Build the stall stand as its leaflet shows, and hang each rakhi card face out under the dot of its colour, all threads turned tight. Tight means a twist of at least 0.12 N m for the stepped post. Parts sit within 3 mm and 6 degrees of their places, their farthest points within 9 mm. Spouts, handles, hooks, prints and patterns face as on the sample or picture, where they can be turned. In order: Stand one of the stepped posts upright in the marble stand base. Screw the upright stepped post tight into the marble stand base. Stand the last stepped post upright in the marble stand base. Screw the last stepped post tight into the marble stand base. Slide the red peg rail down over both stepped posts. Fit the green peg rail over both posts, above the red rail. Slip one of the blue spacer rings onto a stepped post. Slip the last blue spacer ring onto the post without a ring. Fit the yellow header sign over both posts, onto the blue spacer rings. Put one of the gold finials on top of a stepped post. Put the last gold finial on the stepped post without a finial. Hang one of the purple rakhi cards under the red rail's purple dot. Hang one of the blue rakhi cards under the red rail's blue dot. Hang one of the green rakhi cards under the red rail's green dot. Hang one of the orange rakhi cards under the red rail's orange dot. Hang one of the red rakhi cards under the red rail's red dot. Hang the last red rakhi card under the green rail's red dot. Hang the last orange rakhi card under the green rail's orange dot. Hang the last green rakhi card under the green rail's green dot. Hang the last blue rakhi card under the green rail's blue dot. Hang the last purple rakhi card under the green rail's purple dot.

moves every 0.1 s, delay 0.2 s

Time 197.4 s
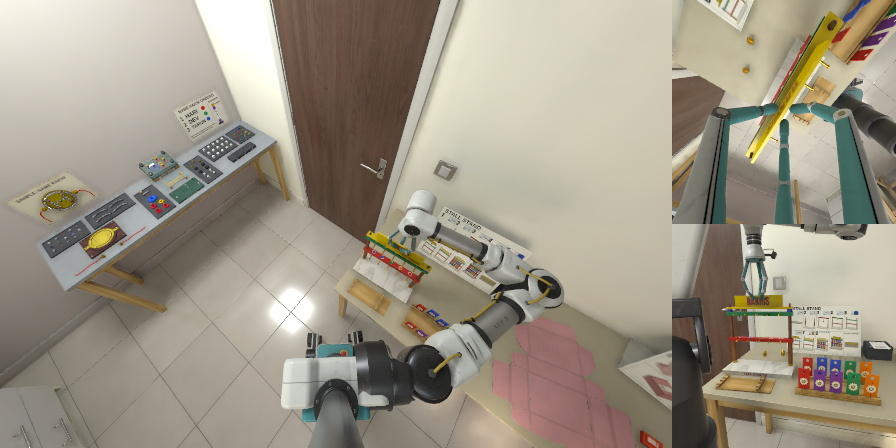C558 R570713355501600501443501418020t500483699i514509700m486508699e635653292

R499491499t500494500i505502500m494503500
R499483499t500492500i507503500m493504500
R500477503
R502479508
R506492517i501501500
R510507526
R513525534500501500500
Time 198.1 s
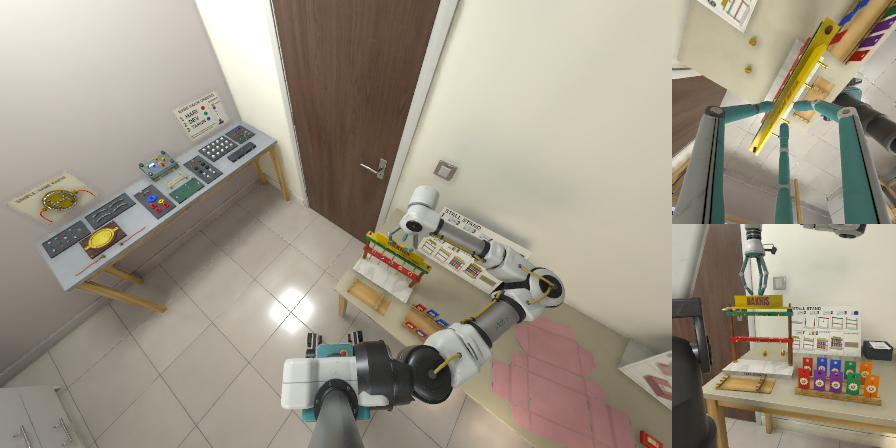C558 R570708356501600501443501418035t500476699i521512700m480512699e634651293

R515538538
R515548539e494515510
R515553538501501500500
R514556535
R513558532501502500500
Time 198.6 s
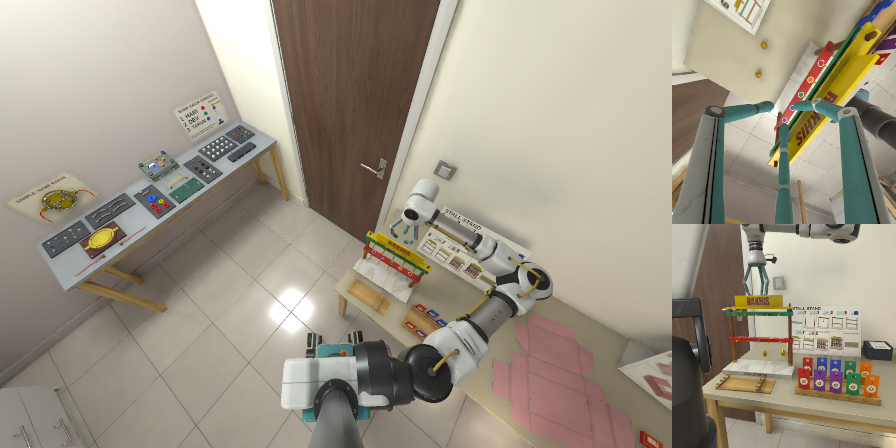C558 R575718369500600500442500419036t500475699i521512700m479512699e631655297

R512559530
R510560527
R509562524501501500500
R508563521e485523514
R507564517501501499500e484523514
